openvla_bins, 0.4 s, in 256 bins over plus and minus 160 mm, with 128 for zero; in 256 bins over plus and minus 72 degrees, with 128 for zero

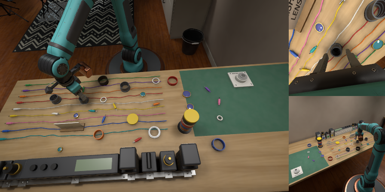R -349 -4 740, 5 52 85, -80 -49 35, 56. Base. Camera 1432, -5 -52 -85

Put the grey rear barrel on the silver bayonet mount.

129 128 129 128 128 128 131 128 128 128
